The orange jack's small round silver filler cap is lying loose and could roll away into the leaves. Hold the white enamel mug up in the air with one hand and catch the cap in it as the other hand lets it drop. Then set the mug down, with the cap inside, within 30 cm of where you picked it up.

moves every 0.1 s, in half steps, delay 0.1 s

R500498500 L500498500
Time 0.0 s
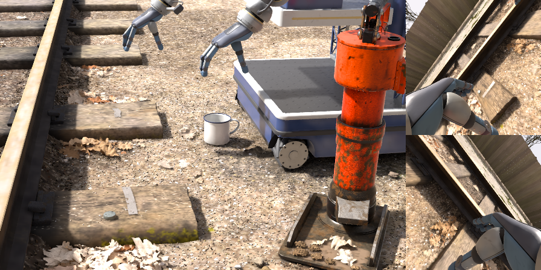C522 R459607683500600500402500483081t513490603i518589604m503590605r489590602e490484717 L515598595500600500599500517081t513510603i518411604m503411605r489410602e553473612

R500504500 L500504500
R500516500e500518500 L500516500e500518500
R502532500e500534500 L502532500e502534502
R502544500e500546500 L502544500e500546500
R500552500e494554499 L502552500e495552495
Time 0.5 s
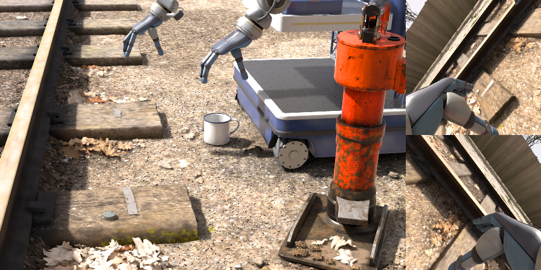C522 R459613683500600500402500483081t513490603i518589604m503590605r489590602e489488717 L515604595500600500599500517081t513510603i518411604m503411605r489410602e553477612

R500550502e494552499 L500550502e495550495
R500540502e500542500 L500540500e500542500
R502538500e502540500 L500538500e502540500
R502538500e500542500 L502540500e500542500
R500532500e504534501 L502532500e501534504
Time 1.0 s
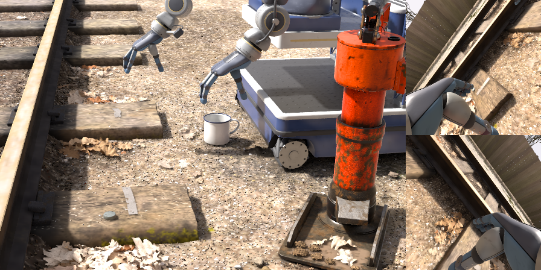C522 R459626683500600500402500483081t513490603i518589604m503590605r489590602e489503717 L516617595500600500599500517081t513510603i518411604m503411605r489410602e552492612

R500516500e506520501 L500516500e505520507
hold
hold
hold
hold
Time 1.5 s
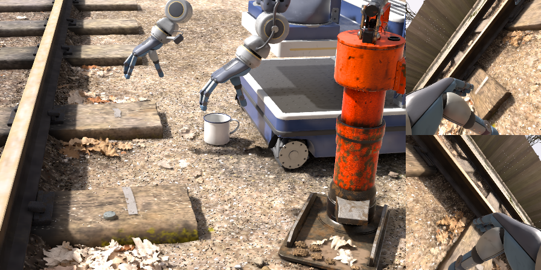C522 R459629683500600500402500483081t513490603i518589604m503590605r489590602e490505717 L515620595500600500599500517081t513510603i518411604m503411605r489410602e553494613

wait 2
Li501500500r500511501
Lm501500500r500539494
Li502500500m502500500r501551474
Lr502540458
Lr502518462
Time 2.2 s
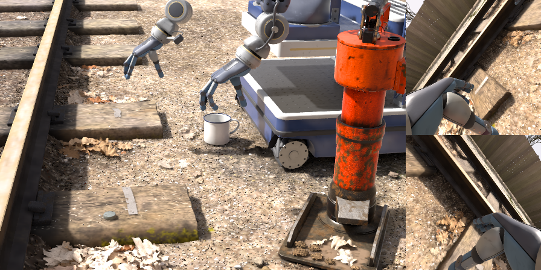C522 R459629683500600500402500483081t513490603i518589604m503590605r489590602e490505717 L515620595500600500599500517081t513510603i519411604m504411605r490449595e553494612

Lr501504479
hold
Rt500502501i500498501m500498500r500498500 Lt500498501i500502501m500502500r500500497
R509502504500492502500t500512501i500488501m500488500r500488500 L489500483500496500500t500488501i500515501m500512500
R524508510499478504500t500511501m500488500r500488500 L474502459500490500500i500514501m500512500
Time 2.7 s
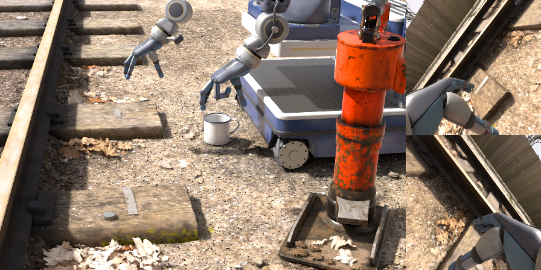C522 R459629683500600500402500483081t513490603i518589604m503589605r489589602e490505717 L515620595500600500599500517081t513510603i520411604m505411605r492467556e553494612

R539514517497466503500t500513500i500489500m500488500r500489500 L461506438500484502500t500489501i500510500m500512500
R547516519497460505500t500511500i500490500m500488500r500488500 L452510421500480502500t500494499m500505500
R551520520496456507500t500512500i500489500m500488500r500488500 L441514415500476500500t500497499i500499500m500501500
R555522521496452507500t500513500i500489500m500488500r500488500 L436518414498474500500t500495500i500506499m500506499r500500499
R556520523494450507500t500501500i500499500m500499500r500495500 L431526417498472502500t500499500i500499500m500501500r500499500
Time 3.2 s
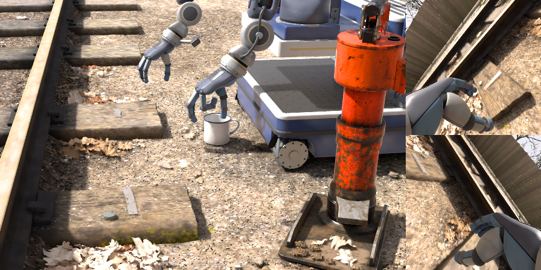C522 R469633687496600498411495454048t513509605i518569606m503569605r490569602e484510725 L505622578500600500595500532058t513496605i520426606m505425605r492466556e550501609

R559520522495450505500t501509498i500495499m500497499r500495500 L427536424500472502500t500488499i500505500m500506499r500500499
R559522522493450505500t500503500i500495500m500496500 L422546437500472502500t500500499i500499500m500499500r500500501
R557522521493450505500i500495500e476538552 L419556449498472502500t500502500
R556522523493450505500t500506500i500496500m500498500 L418564465498472502500
R556520523493450505500t499500500i500499500m500499500 L419572478498472500500
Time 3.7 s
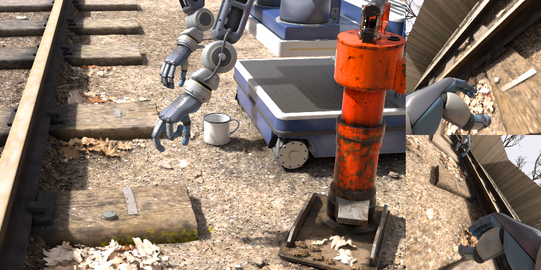C522 R484639693493599490441488420031t513518604i518561605m503561605r490561602e478519737 L485633559499600500583501555051t513491604i520428605m505428605r492466556e537519605

R556520525493450503500 L420576490498474500500t500501500
R554520523491450502500t500498500i500501500 L422578499498476502500
R554522523492450500500 L432574503498478502500
R554522523492450500500 L441566507498482500500
R554522523492450500500 L451552507498486500500
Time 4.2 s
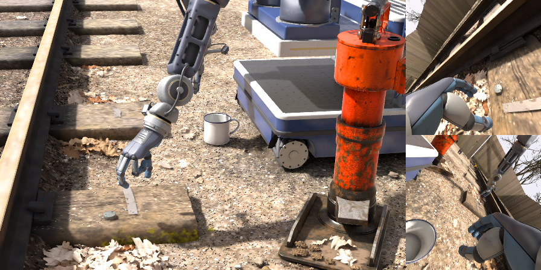C522 R499644699497598480483480403029t512519604i518560605m503561605r490561602e475529747 L464654557499600499568501573054t512494605i520428605m505427605r492466556e516544614

R553522520492450500500 L462540506498488502500
R549524519494454499500 L479524503
R543526518494460499500 L492508500
R532530513494472499500 L498498498500500500500
R521532507496482499500 L500498500
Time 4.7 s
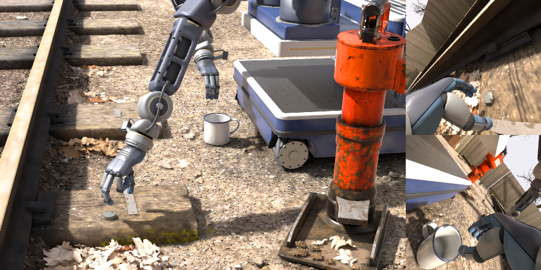C522 R512651704507597475524474407029t513519604i518560605m503561605r490561602e473537750 L456663558499600498562502579054t512494605i520428605m505427605r492466556e510558620

R512524503498490500500
hold
hold
R500498500
hold
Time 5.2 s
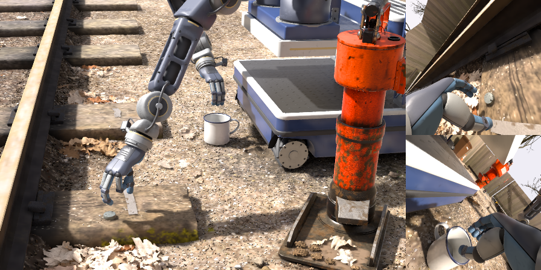C522 R515656705510596474533472410029t513519604i518560605m503561605r490561602e473543749 L456663558499600499562502579054t512494605i520428605m505427605r492466556e510558620

hold
L502496500
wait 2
R493516511 L488514499t500503500i500497500m500497500
R489536520 L478530497t500505500i500495500m500495500
R490552518 L480542496
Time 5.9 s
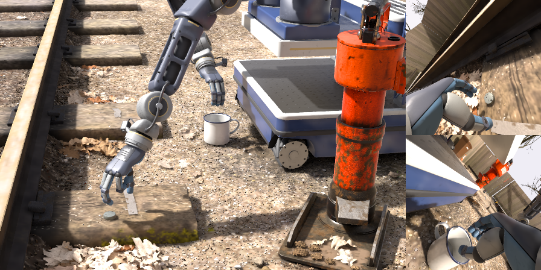C522 R514658707510596474532472410029t513519604i518560605m503561605r490561602e473546750 L454665558499600499562502578057t512495605i520426605m505426605r492466556e511563620

R493558511 L487540495
R499558506 L494534499i500499500
R500552502 L498524500
R500542500 L500512500
R500530500 L502504500
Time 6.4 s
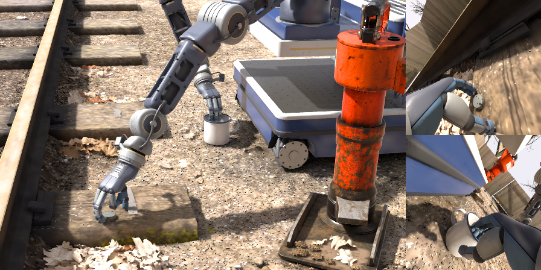C522 R513672709510596474532472410029t513519604i518560605m503561605r490561602e473557751 L452674557499600499562502579064t512499605i520423605m505422605r492466556e515576621

R500516500
hold
hold
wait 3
R500496500
hold
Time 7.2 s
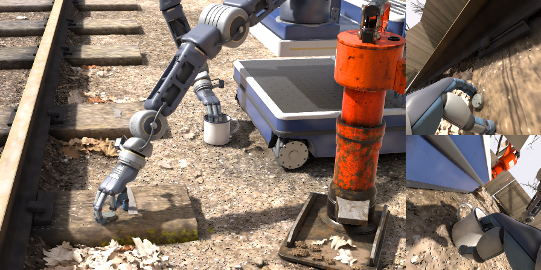C522 R513676709510596474532472410029t513519604i518560605m503561605r490561602e474562750 L452674557499600499562502579064t513499605i520422605m505422605r492466556e515577621

hold
hold
Rt500504500i500495500m500495500r500495500 L502500500t500489500i500512500m500512501
L502498500
Rt500504500i500495500m500495500r500494500 Lt500489500i500511500m500512500
Rt500504500i500495500m500495500r500494500 Lt500490500i500512500m500513500
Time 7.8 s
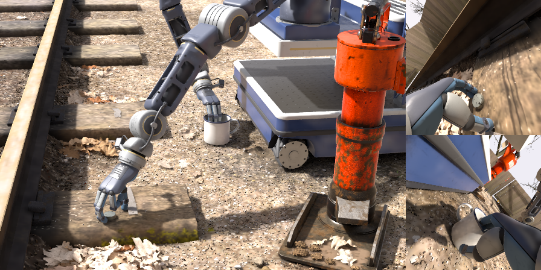C522 R513676709510596474532472410022t513522604i518556605m503556605r490557602e474561750 L452674557499600499562501579047t513492605i520433605m505433606r492466556e515577621

Rt500504500i500495500m500495500r500494500 Lt500490500i500511500m500511500
Ri500494500m500495500r500494500 Lt500489500i500506500m500506500
Rt500504500i500494500m500495500r500494500 Lt500489500i500503500m500503500
Rt500504500i500494500m500495500r500500499 Lt501494499i500505499m500504499r500500499
Rt500504500i500494500m500495500 Lt502483495i499510497m500510496r500500498
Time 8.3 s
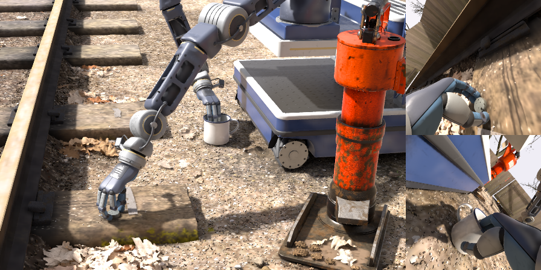C522 R513676709510596474532472410010t513526604i518549606m503550605r489549603e474561750 L452674557499600499562501579027t512483605i520443606m505444606r492466556e515576621

Rt500504500i500497500m500494500 Lt502477492i498515495m499515494r500500497
Rt500504500i500500499r500501500 Lt502478494i498512497m499511496
Rt500504499i500496499m500499499 Li498512497r500500498
Rt501511496i499491497m500498498r500499500 Lt501486497i499508498m500506498r500500498
Rt502518492i499486495m500495497r500498499 Lt501488497i499507498r500500498
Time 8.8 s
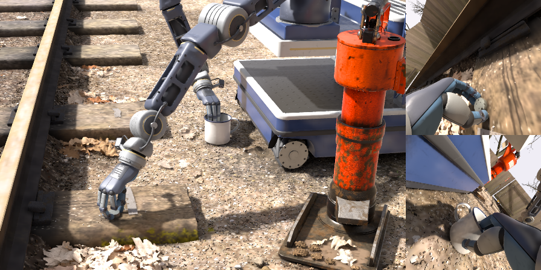C522 R513676709510596474532472410001t513531605i518545606m503544605r489551602e474561750 L452674557499600499562502579022t513482604i520447606m504448605r492466552e515577621

Rt502520491i499487494m500494497r500497499 Lt501490498i499506498m501505498r500500498
Rt502521491i498486494m501494497 Lt500491498m500504498r500500498
Rt502522490 Lt500495499i500504499m500502499r500500498
Rt502523489 Lr500499498
R500494498t502523489i497486493 L500496502t500492499m500503499
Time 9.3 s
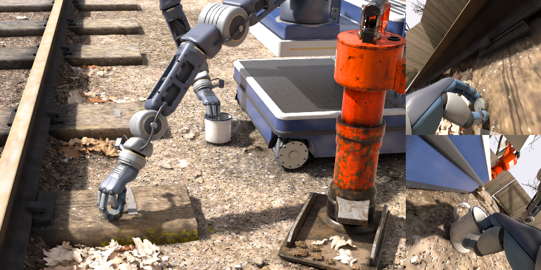C522 R513676709510596474532472410000t513532604i519542605m504542605r489550601e474561750 L452674557499600499562502579023t512483604i520447605m505447605r492466550e515577621

R498480498t502523489i498485493 L501480504t500491499i499505499m500504499r500499499
R497462497t502524489m500494497 L501462506500502500500t501489498r500499499
R490444490500502500500t503524488i497485493r501497499 L502444517498508502500t501491499
R481434477500506500500t503526487i498483492 L509436533498516502500t501493499
R466430459500510500500t503528485i498482491m500493496 L517430553500524502500t501494499i499504499m500503499
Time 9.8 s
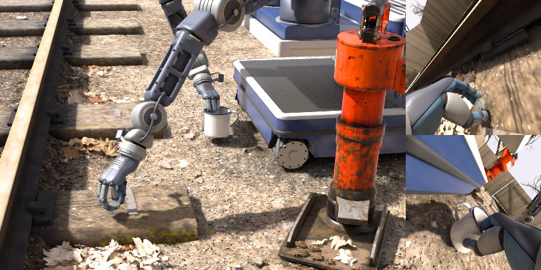C522 R512669707510596474532472409000t513532604i518542606m504542605r490550601e473554750 L452667559499600498564502577023t512482604i520447606m505447605r492464548e511565621

R455432445500514500500 L521432572500532502500t500495499r500500501
R445436434500516500500 L523436581500536502500e484394523
R440442431500516500500 L524442583500536502500e490408524
R438446429500518502500 L524444585500536502500t501493499e500416518
R439446427500518502500 L524442585500538502500t501492499
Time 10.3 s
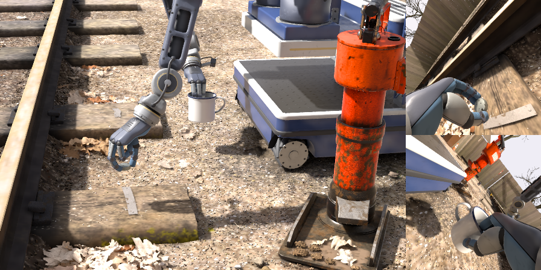C522 R500652693507596474521473406000t513533604i517542605m504542605r490549601e474536745 L457650577496600497583505556024t512483604i520447606m505447605r492464548e506536625

R438446429500518500500 L524442585500538502500i500504499m500503499
R440448429500518500500 L524444583500538502500
R447454437500516500500e514462466 L524444583500538502500t501493499
R455460447500512500500e513468470 L524442583500538502500
R464466459500510502500e510474482 L522442583501538504500t500494499
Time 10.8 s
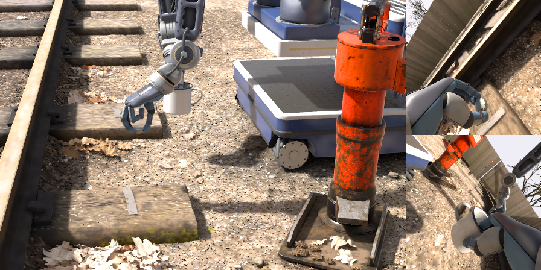C522 R482638673502596474504474404000t513533604i517542605m504542605r490549601e477522735 L464634601492600498597508521023t512483605i520447606m505447605r492464548e509512631

R472474469500508502500 L522442583501538504500
R486486482 L524444583502536502500t500495499
L522442583502536502500t501496499m500502499r500500501
L523442581502538502500t501495499
L522442583502538502500t501492499m500503499
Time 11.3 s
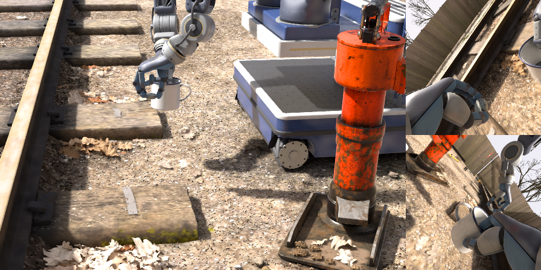C522 R478634667500597474500474403000t513533604i517542605m504542605r490549601e478520734 L469618624489599502599511487024t512484604i520447606m505448605r492464549e515496637

L522446583502538502500t501489498i499505498r500500499e519450535
L522450583502536502500t501487498m500504499
L519462580502530502500i499507498m500505499r500500498
L514478575502522502500
L509494561502512502500t501492499i499506499
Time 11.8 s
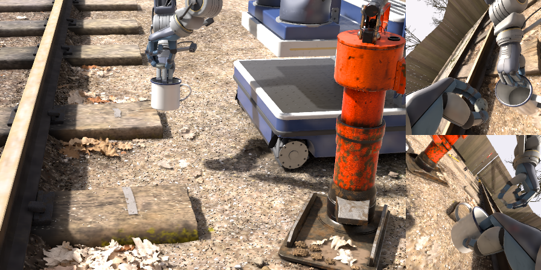C522 R478634667500596474500474404000t513533604i517542605m504542605r490549601e478520734 L474607644488599505590513459023t512482604i520447605m506447606r492464548e519487645

L504504544500506500500t501495500i499505499m500504499
L502506525t501495500m500503499r500500501
Li499504499r500501502
Lt500495499i499503499r500501503
Lt500496499m500502499r500501503
